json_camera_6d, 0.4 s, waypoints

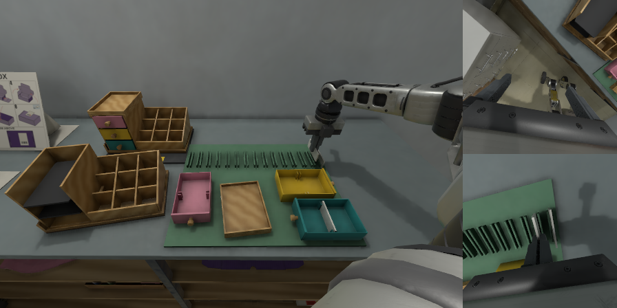R 298 -22 682, 0 75 66, 100 0 1, 3. L -474 98 167, 0 75 66, 87 -33 37, 110. Base. Head -30 41. Camera 1342, 0 -75 -66
{"right": {"position": [0.298, -0.022, 0.682], "rotation": [-0.005, -0.661, 0.750, 1.000, -0.002, 0.005], "gripper": 0.003}, "left": {"position": [-0.474, 0.098, 0.167], "rotation": [-0.495, -0.571, 0.654, 0.869, -0.326, 0.373], "gripper": 0.110}, "base": [0.000, 0.000, 0.000], "head": [-0.517, 0.718]}

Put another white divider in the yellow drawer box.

{"right": {"position": [0.298, -0.042, 0.664], "rotation": [-0.004, -0.660, 0.751, 1.000, -0.001, 0.005], "gripper": 0.000}, "left": {"position": [-0.474, 0.098, 0.167], "rotation": [-0.495, -0.572, 0.654, 0.869, -0.326, 0.373], "gripper": 0.110}, "base": [0.000, 0.000, 0.000], "head": [-0.517, 0.718]}
